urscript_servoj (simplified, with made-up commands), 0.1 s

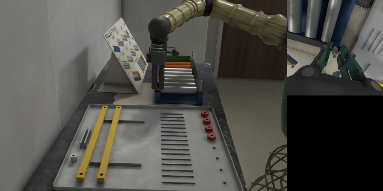R joints 106 55 76 118 -82 -86 -115, 644 -220 847, 0 0 -100, 5 100 0, 26. Torso joints 480. Base. Camera 720 989 1335, -1 -91 -41, -100 1 1
servoj([1.8575, 0.9563, 1.3314, 2.0657, -1.4269, -1.4924, -2.0060])
rq_move(196)
set_torso([0.480])
set_base([0.000, 0.000, 0.0000])

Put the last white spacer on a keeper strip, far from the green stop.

servoj([1.8784, 0.9562, 1.3362, 2.0620, -1.4064, -1.5066, -2.0101])
set_base([0.000, 0.000, 0.0003])
